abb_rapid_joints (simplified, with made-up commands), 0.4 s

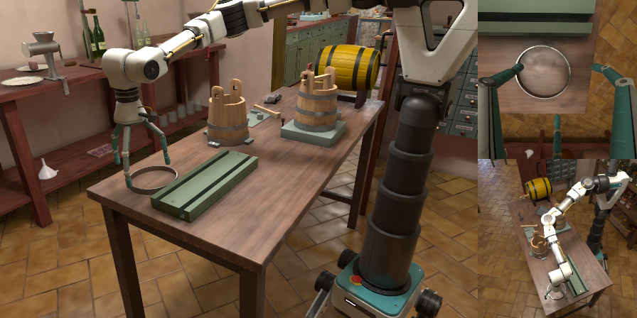R joints 66 58 -80 71 81 -76 29, 593 -541 60, 0 0 -100, 96 -29 0, 158, tips 0 -85 200, 74 43 200, -74 43 200. Torso joints 444. Base. Camera 999 262 517, -64 -63 -45, -70 71 0
MoveAbsJ [66.2,58.5,-80.0,71.1,81.0,-75.8,29.3], v10, fine, tool0;
g_MoveTo 158.0;
Set_thumb [0.0,-85.4,199.5];
Set_index [74.0,42.8,199.8];
Set_middle [-73.8,42.9,199.6];
Set_torso [444.5];
Set_base [0.0,0.0,0.0];

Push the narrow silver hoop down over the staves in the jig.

MoveAbsJ [65.0,65.1,-81.7,81.9,81.1,-73.9,33.8], v150, fine, tool0;
g_MoveTo 158.1;
Set_thumb [0.0,-85.4,199.7];
Set_index [74.3,43.0,199.7];
Set_middle [-73.5,43.1,199.5];
Set_base [0.0,0.1,0.0];
